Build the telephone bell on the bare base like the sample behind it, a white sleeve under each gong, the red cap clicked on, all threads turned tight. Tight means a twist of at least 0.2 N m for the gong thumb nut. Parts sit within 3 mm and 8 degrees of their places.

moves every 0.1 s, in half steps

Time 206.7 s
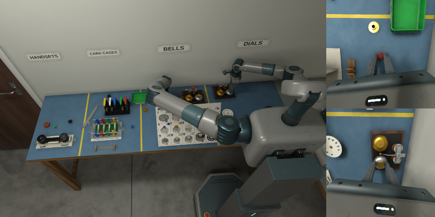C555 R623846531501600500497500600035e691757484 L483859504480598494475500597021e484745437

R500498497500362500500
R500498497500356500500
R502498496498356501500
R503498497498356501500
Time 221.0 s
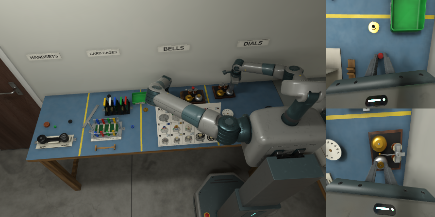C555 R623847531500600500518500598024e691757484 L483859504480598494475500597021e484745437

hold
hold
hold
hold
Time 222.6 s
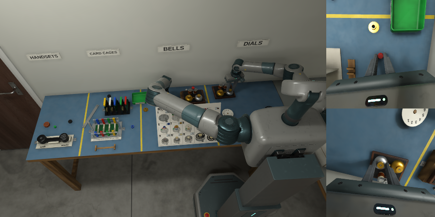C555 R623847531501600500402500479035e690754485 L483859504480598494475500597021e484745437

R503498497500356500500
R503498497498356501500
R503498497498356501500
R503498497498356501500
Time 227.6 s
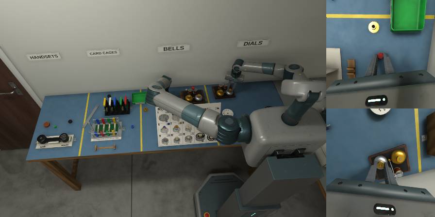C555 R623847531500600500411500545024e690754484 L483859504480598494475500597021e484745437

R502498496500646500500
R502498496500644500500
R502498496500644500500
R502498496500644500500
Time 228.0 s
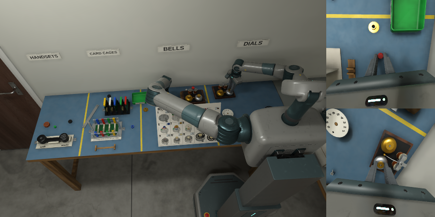C555 R623847531500600500473500596024e691756484 L483859504480598494475500597021e484745437

R502498496500638500500
R502498496500600500500
R502498496500554500511
R502498496500520500500
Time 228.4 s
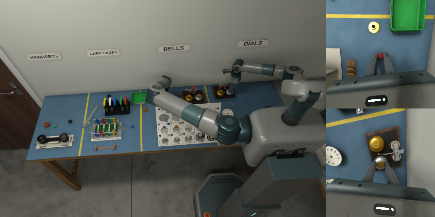C555 R623847531500600500525500597035e691757484 L483859504480598494475500597021e484745437

hold
hold
hold
hold
R502496499500454500500
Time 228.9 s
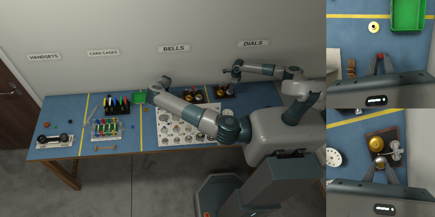C555 R623847531500600500526500596035e691757483 L483859504480598494475500597021e484745437

R502496499500408500500
R502498499500372500500
R503498497500360500500
R503498497500356500500
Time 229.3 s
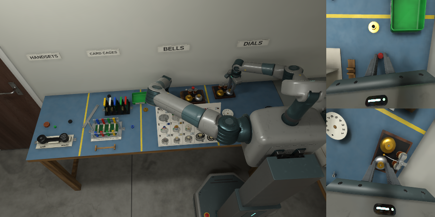C555 R623847531501600500458500591035e690756484 L483859504480598494475500597021e484745437

R503498497500356500500
R503498497498356501500
R500498497498356501500
R502498499500354500500
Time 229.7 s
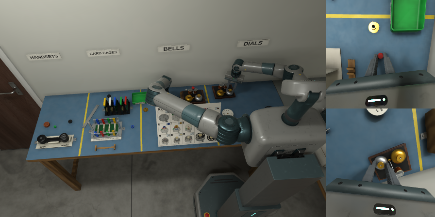C555 R623847531500600500405501531035e690755484 L483859504480598494475500597021e484745437

R502498499500354500500
R503498497500354500500
R503496497498356501500
R503498497498356501500
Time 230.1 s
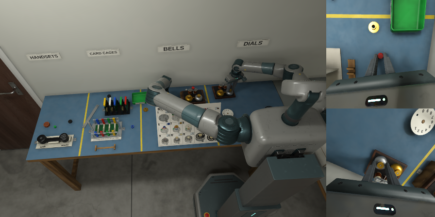C555 R623847531501600500413500450035e690754484 L483859504480598495475500597021e484745437

R503498497498356501500
R503498497500356500500
R503498497500354500500
R502498496500354500500
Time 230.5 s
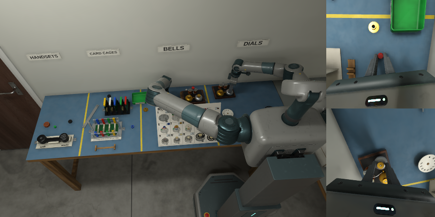C555 R623847531501600500478500403035e690753485 L483859504480598495475500597021e484745437

R500498497498354501500
R500498497498356501500
R502498499498356501500
R503498497500356500500
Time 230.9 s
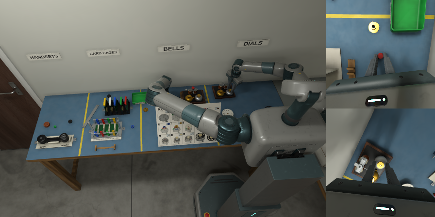C555 R623847531500600500557500418035e689753485 L483859504480598494475500597021e484745437

R503498497500356500500
R503498497500356500500
R503498497500354500500
R503496497500354500500
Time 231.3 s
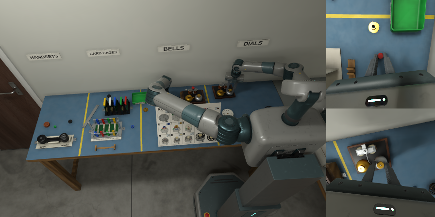C555 R623847531500600500599500486035e690752485 L483859504480598494475500597021e484745437

R503496497500354500500
R502496499500356500500
R502498499500364500500
R502498499500402500500
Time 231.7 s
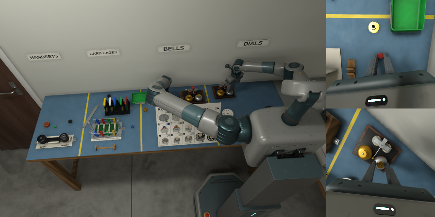C555 R623847531500600500579500561035e690751485 L483859504480598495475500597021e484745437

R502498496500446500500
hold
R502498496500494500500
hold
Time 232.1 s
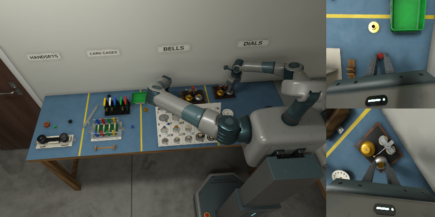C555 R623847531500600500569500573035e690751485 L483859504480598495475500597021e484745437

R502498499500500500464
hold
hold
hold
R503498497500508500500
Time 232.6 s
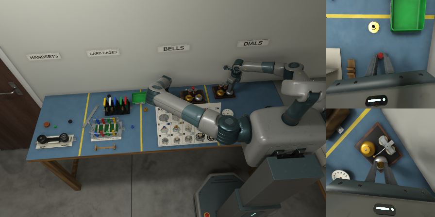C555 R623847531500600500569500573024e689751485 L483859504480598495475500597021e484745437

R503498497500544500500
R503498497500586500500e490500500
R503498497500618500500
R503498497500632500500
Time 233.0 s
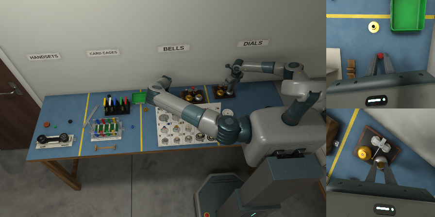C555 R623847531500600500591500542024e689751485 L483859504480598495475500597021e484745437

R503498497500636500500
R503498497500638500500
R503498497500638500500
R503498497500638500500
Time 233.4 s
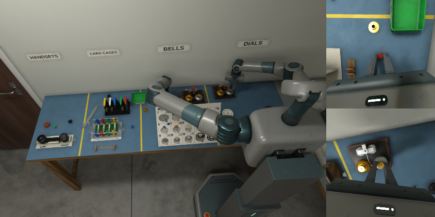C555 R623847531500600500594500466024e689751485 L483859504480598495475500597021e484745437

R503498497502638499500
R503498497502638499500
R503498497502638499500
R503498497500638500500
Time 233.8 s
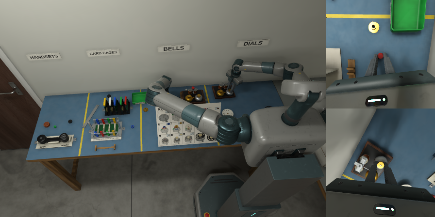C555 R623847531500600500543500409024e689752485 L483859504480598494475500597021e484745437

R503498497500638500500
R503498497502630499500
R503498497502594499500
R503498497500554500500
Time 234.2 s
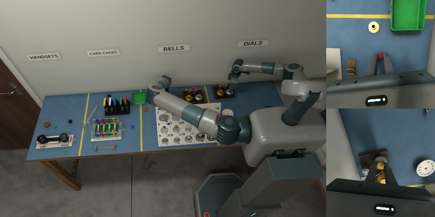C555 R623847531501600500479500402025e690753485 L483859504480598495475500597021e484745437

hold
hold
hold
hold
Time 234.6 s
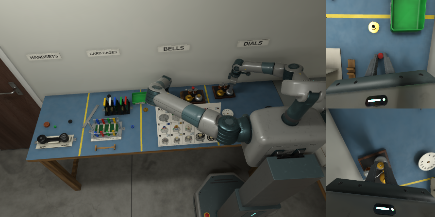C555 R623847531500600499464500407024e690753485 L483859504480598495475500597021e484745437

R503498497501512502500
R503498497501522502500
R500498497500522500500
R500498497
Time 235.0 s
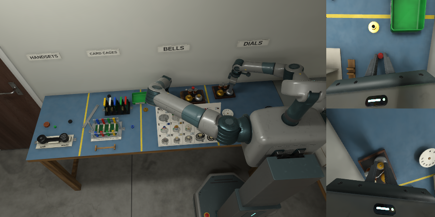C555 R623847531500600500456500410024e690753485 L483859504480598495475500597021e484745437

hold
hold
hold
R502498499501500502512
hold
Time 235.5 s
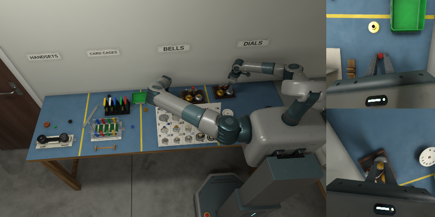C555 R623847531500600499454500411026e690753485 L483859504480598494475500597021e484745437

hold
hold
R505488496e495488504 L502486499501502502500
R508466494500498500500e504476505 L502464499501504502500e494480499
